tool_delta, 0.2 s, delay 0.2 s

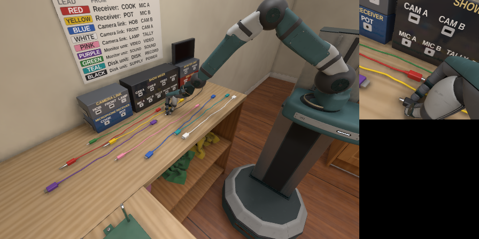R -63 523 743, -29 91 -29, -71 0 70, 3, tips 15 32 125, 16 55 127, 7 44 72. Base. Camera 540, 0 62 79, 100 0 0

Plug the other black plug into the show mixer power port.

R487502495489524518497t500505499i500498498m500500499 B500500500
